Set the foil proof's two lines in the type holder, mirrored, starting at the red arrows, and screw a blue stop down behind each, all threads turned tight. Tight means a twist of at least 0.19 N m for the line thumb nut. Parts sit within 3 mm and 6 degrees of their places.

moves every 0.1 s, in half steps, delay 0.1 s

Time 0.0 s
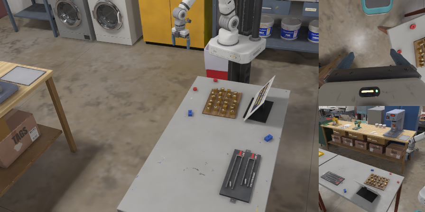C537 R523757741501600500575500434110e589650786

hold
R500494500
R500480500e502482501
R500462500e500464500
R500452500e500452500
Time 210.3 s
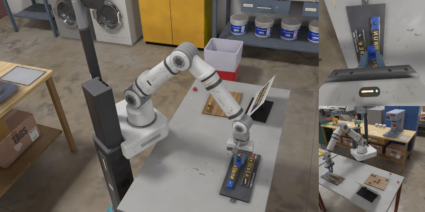C537 R574788501500600501408499539021e518664540

R520512454
R510520476
R506526489
R503528497
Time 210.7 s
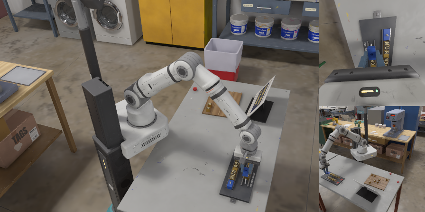C537 R578790490500600500409500542021e521671534

R502526501
R499518502
R497510501
hold
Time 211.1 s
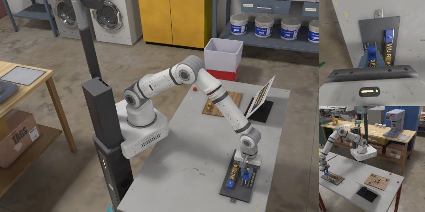C537 R578795489500600500409500542021e523674532

hold
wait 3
R500502500
R502506501
R502508501500502500500
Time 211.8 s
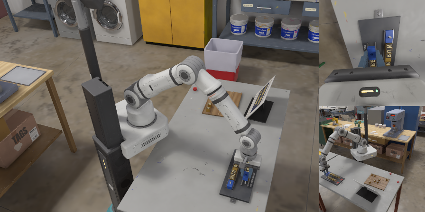C537 R578796489500600500409500542021e523675532

R500510500
R500510500
R500510500
R500510500
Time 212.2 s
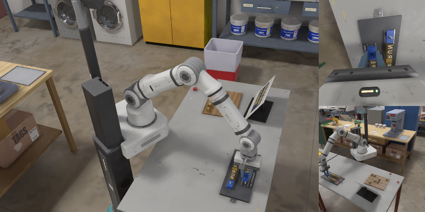C537 R579798489500600500410500543021e524676532

R500510500
R498510499
R500510500
R500510500
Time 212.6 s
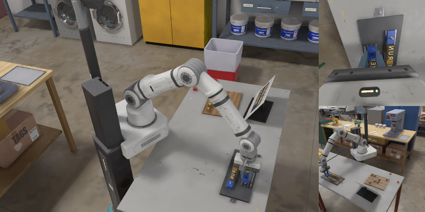C537 R578800489500600500410500543021e525677531

R500510500
R500510500
R497510501
R497508501
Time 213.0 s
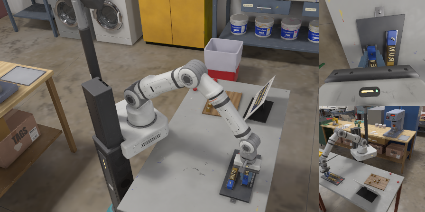C537 R578802489500600500410500543021e525678530

R497506501
hold
R503502499
R504500499
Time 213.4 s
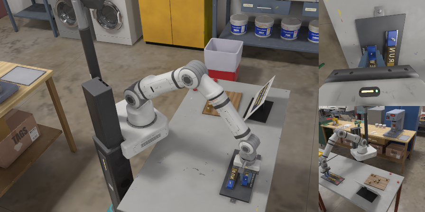C537 R578804489500600500410500543021e526679530

R504500499
hold
R498502499
R498504499
R498506499
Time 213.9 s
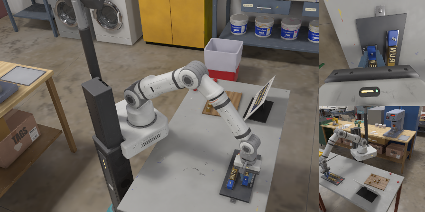C537 R579804489500600500409500543021e526679530

R500510500
R500514500
R500516500
R500500500
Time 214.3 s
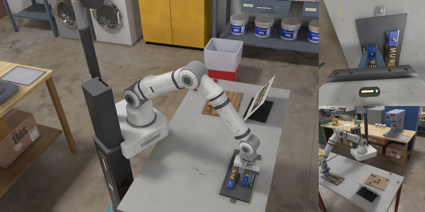C537 R579804489501600500409501542021e526680530

R500500500499500502500
hold
hold
hold
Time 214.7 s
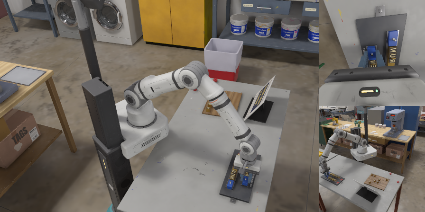C537 R579804489500600500409500542021e526679530

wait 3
R500502500
R500504500500498500500
hold
R497504501
R495504503
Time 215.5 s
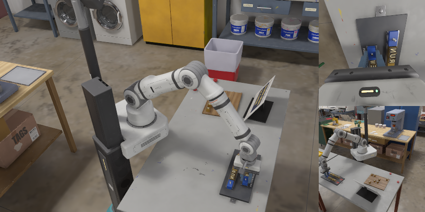C537 R579804489500600500409500542021e526679530

R495506503
hold
R500502500
R500502500
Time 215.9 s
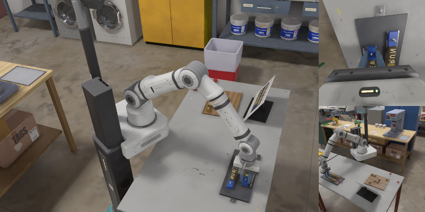C537 R578805489501600500409501542021e526679530

R500506500
R500508500
R500510500
R500508500
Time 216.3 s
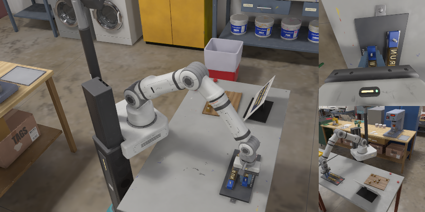C537 R578806489500600500409500542021e526680530

hold
hold
R500500500
hold
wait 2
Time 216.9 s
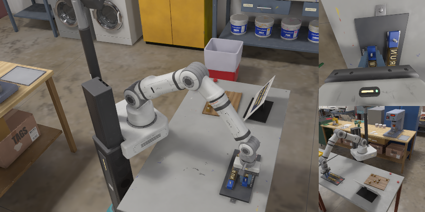C537 R578806489500600500409500542021e527681530

R500500500500500500510
R500500500500500500506
hold
hold
hold
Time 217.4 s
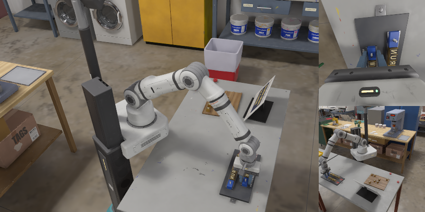C537 R578806489500600500409500542027e527681530

R500496500
R499484502500500500513
R499458510
R496438526
R489434558
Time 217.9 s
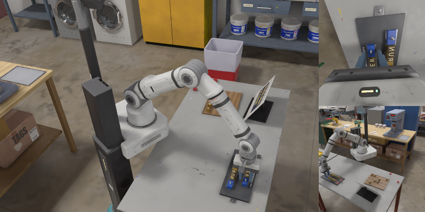C537 R578801491500600500409500542037e525678531

R485446588500502500500
R483466613
R482484625
R478496630
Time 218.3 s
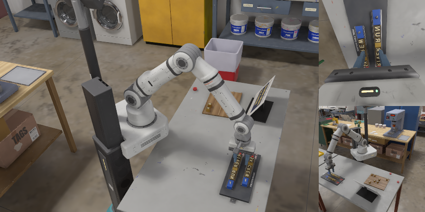C537 R575791510500600499409501543040e521665542

R478500630502502501500
R479500632
R480500630
R480500630
